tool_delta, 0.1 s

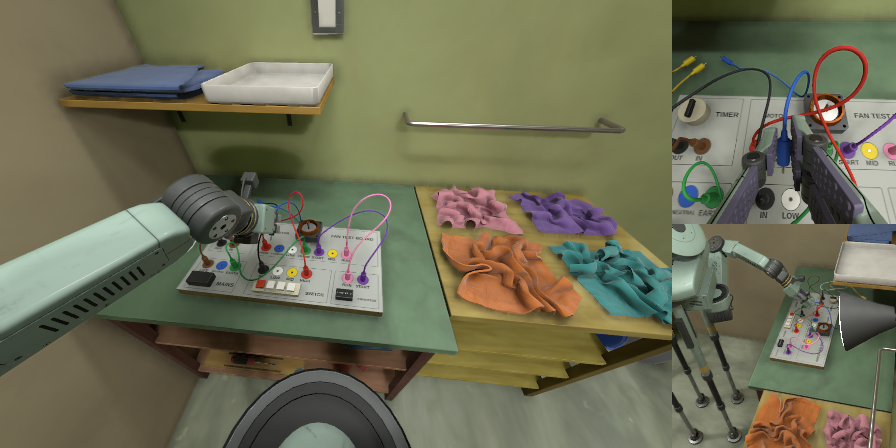R -157 368 393, 6 73 68, 100 0 -10, 13. Base. Camera 513, 0 69 73, 100 0 0

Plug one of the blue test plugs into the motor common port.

R475499541500508500498 B500500500
